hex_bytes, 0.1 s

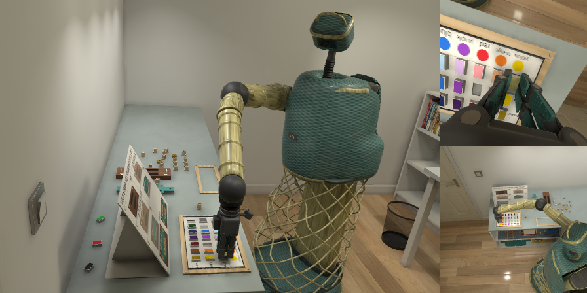R 84 759 969, 0 100 0, 15 0 -99, 18. Base. Camera 799, 3 37 93, 100 -9 0

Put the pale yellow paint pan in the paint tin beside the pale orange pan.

80080081A800800800FFF800800800
